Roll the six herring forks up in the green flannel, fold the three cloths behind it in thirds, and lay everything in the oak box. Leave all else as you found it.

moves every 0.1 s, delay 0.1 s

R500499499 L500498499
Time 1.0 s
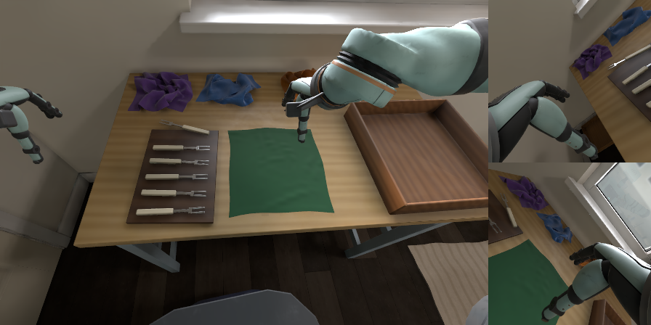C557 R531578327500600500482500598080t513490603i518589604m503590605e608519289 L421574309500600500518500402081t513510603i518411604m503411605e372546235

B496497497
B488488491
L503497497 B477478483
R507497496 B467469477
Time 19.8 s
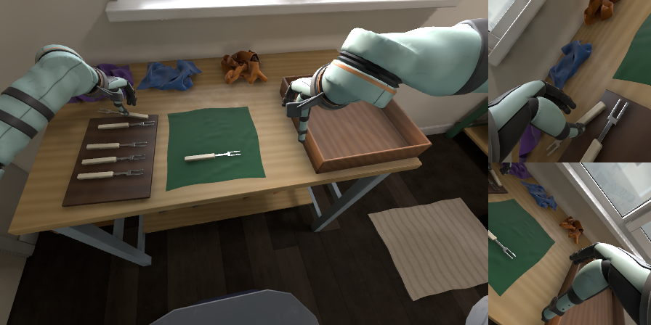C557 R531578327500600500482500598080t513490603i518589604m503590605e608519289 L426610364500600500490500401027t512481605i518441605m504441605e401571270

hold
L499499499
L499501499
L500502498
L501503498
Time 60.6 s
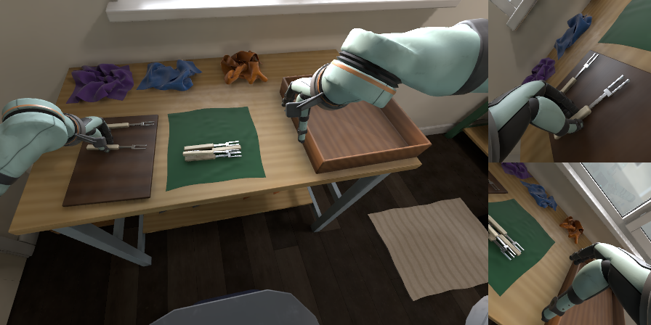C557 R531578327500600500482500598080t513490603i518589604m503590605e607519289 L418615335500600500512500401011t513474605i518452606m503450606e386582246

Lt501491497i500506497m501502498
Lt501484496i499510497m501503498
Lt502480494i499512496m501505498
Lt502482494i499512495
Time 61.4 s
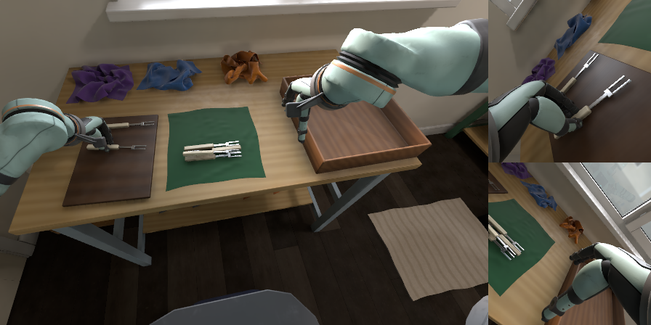C557 R531578327500600500482500598080t513490603i518589604m503590605e607519289 L418616335500600500512500401008t512473605i518453606m504451605e386582246

L501497499
L501495499
L500491499
L501487499
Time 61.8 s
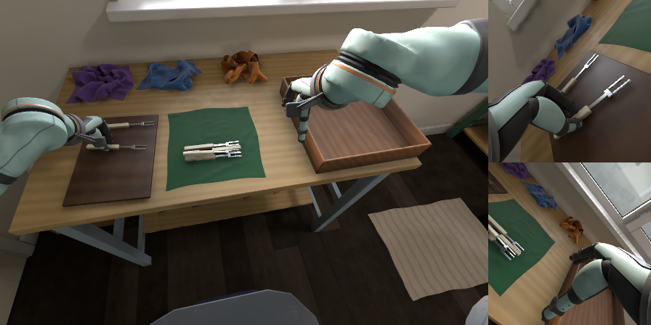C557 R531578327500600500482500598080t513490603i518589604m503590605e608519289 L418615335500600500512500401008t512473605i518453606m504451605e386582246

L506483499
L514480500
L522481500
L527485499
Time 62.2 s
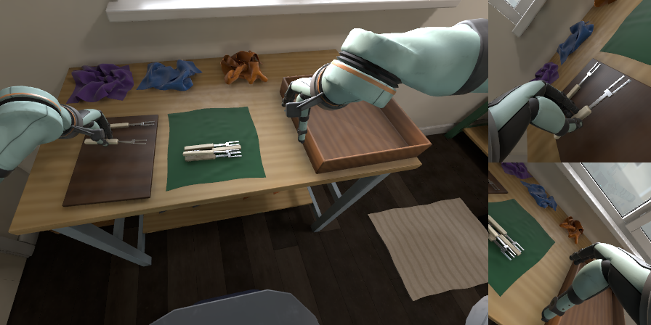C557 R531578327500600500482500598080t513490603i518589604m503590605e608519289 L421608335500600500512500401008t512473605i518453606m504451605e386579249

L534491499
L541496500
L548498500500499500500
L553498499
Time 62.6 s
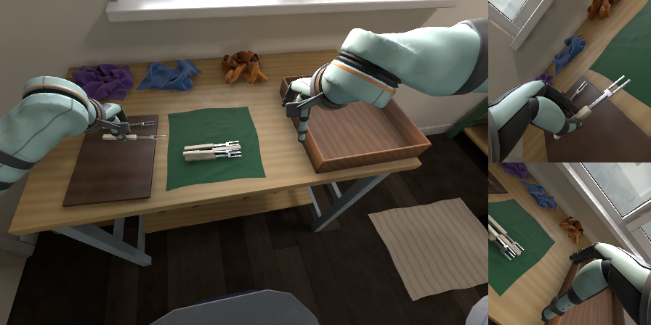C557 R531578327500600500482500598080t513490603i518589604m503590605e607519289 L436605335500600500513500401008t513473605i518453606m504451605e392580256

L555498499500499500500
L554499499
L549499499500499499500
L543498499
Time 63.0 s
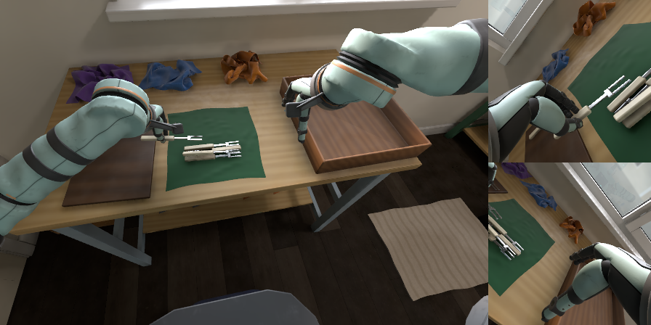C557 R531578327500600500482500598080t513490603i518589604m503590605e607519289 L459605335500600499514500401008t513473605i518453606m504451605e406582268

L534499500
L525502500501500500500
L520507499
L515510499t503483494i498512495m500505498
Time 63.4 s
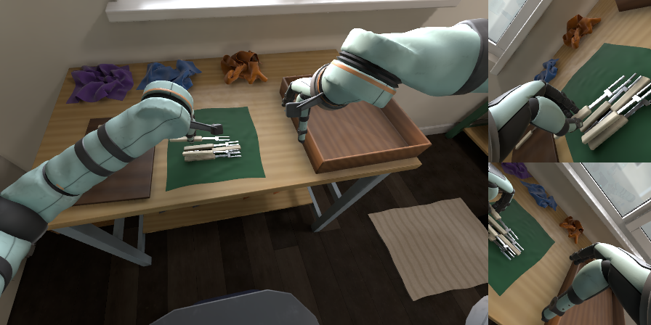C557 R531578327500600500482500598080t513490603i518589604m503590605e607519289 L475606336500600500515500401008t513473605i518453606m504451605e418583273

L510509499
L506507499
L502503499
hold
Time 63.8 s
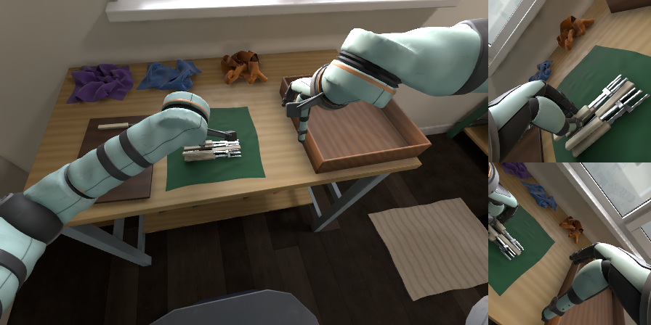C557 R531578327500600500482500598080t513490603i518589604m503590605e607519289 L480610336500600500515500401008t513473605i517453606m503451605e422585274

hold
hold
L499499499
L498499498500499500500
hold
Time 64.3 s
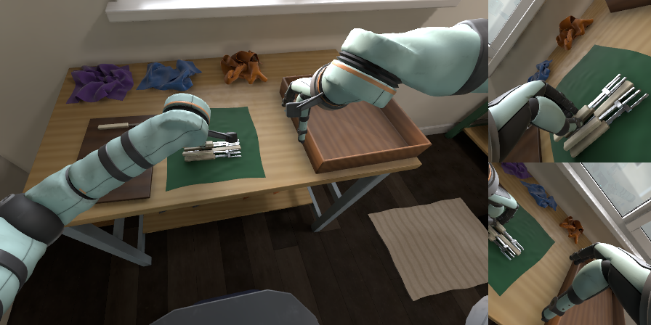C557 R531578327500600500482500598080t513490603i518589604m503590605e607519289 L480611336500600500515500401008t513473605i517453606m503452605e422585274

L499498499500500500500
hold
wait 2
L500500498
L500501498
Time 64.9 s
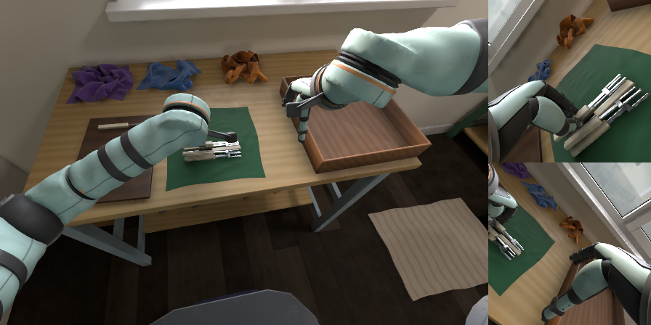C557 R531578327500600500482500598080t513490603i518589604m503590605e607519289 L480611336500600500516500401008t513473605i517453606m503452605e422585274

L500502499
L499502499
L499501499
L500501499
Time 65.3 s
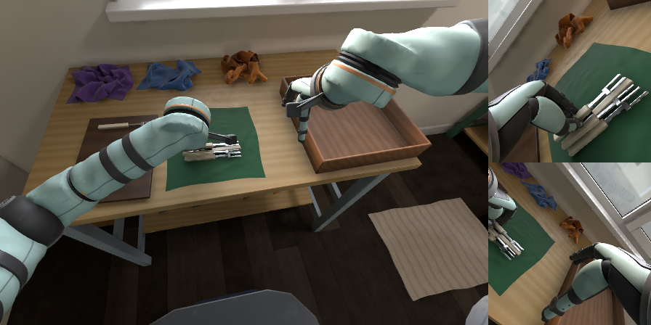C557 R531578327500600500482500598080t513490603i518589604m503590605e607519289 L480612336500600500516500401008t513473605i517453606m503452605e422586273

L500502499
L499502499t501483494
hold
hold
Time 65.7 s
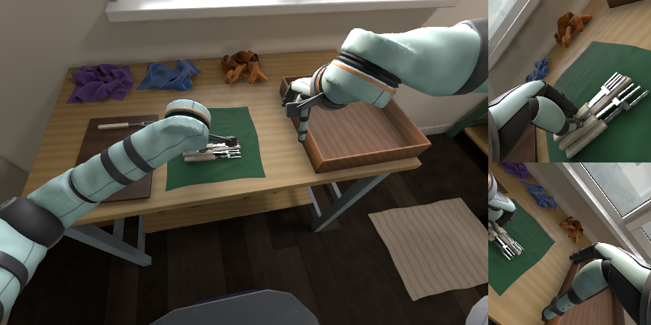C557 R531578327500600500482500598080t513490603i518589604m503590605e607519289 L480614336500600500516500401008t513473605i517453606m503452605e422586273

hold
hold
hold
hold
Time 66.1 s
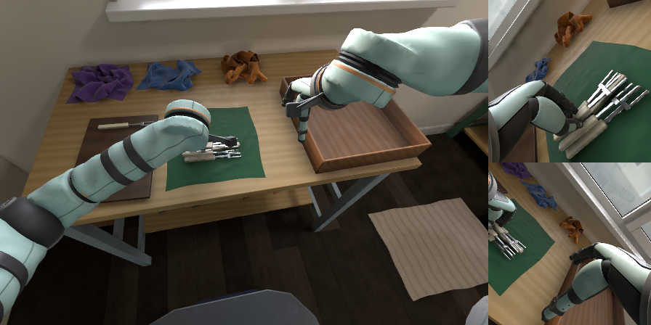C557 R531578327500600500482500598080t513490603i518589604m503590605e607519289 L480614336500600500516500401008t513473605i517453606m503451605e422586273

Lt501485495i500512496m500504499
Lt500493498i500505498m500502499
L500498499t500501500i500500499m500500499
Li500499500m500499500
